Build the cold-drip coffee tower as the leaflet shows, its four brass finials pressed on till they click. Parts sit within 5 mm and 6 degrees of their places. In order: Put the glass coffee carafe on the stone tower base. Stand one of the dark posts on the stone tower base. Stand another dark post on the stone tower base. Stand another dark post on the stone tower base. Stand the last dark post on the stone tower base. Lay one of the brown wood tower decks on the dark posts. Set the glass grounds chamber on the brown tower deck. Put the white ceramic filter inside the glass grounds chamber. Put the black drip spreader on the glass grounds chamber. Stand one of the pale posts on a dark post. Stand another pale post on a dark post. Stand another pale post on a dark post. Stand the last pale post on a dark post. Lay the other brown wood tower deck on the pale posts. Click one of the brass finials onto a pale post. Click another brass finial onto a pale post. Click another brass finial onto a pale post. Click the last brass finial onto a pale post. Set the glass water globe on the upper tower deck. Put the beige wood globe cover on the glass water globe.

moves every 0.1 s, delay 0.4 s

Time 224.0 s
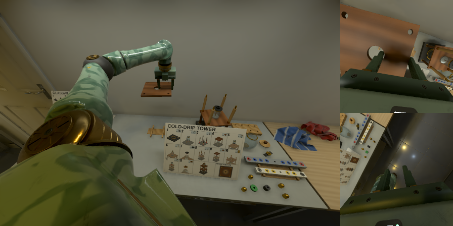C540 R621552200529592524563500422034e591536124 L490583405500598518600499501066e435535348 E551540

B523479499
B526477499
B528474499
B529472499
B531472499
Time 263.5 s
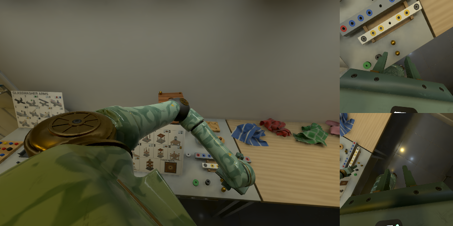C540 R620553200529593524563500422034e590536124 L567649300525594523568500426046e505569333 E551540

hold
L500500500
hold
L500504499
L501511499
L502520499
L503527498
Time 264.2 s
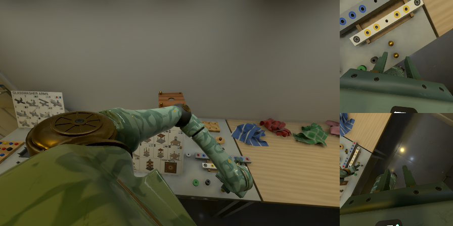C540 R620553200529593524563500422034e590536124 L568655300525594523567500426046e506572331 E551540

L502528498
L500524499
L500518500
L500513500
L499508499
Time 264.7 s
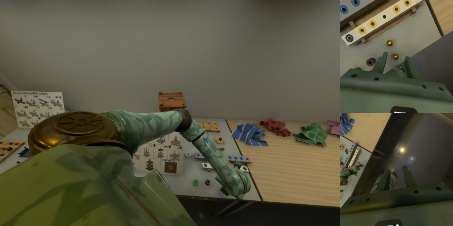C540 R620553200529593524563500422034e590536124 L569664300525594523568500426046e507577327 E551540

hold
L500499500
L500499500500500500460
L500499500500500500460
L500500500500500500465
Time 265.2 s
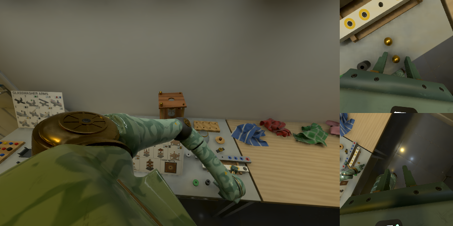C540 R620553200529593524563500422034e590536124 L569673300525594523567500426046e507582323 E551540

hold
hold
hold
L500489500e502492505
L499478502e501485511
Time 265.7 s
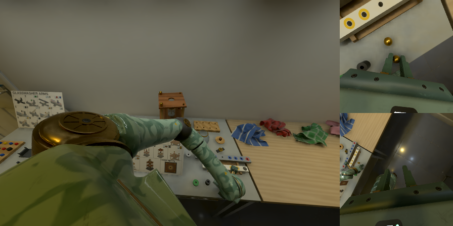C540 R620553200529593524563500422034e591536124 L569673300525594523567500426019e507583323 E551540

L497467510e497479519
L495461519500499500500e491475524
L493463531500498500500e485474527
L491469542e480475527
L490475548500498501500
L490478549
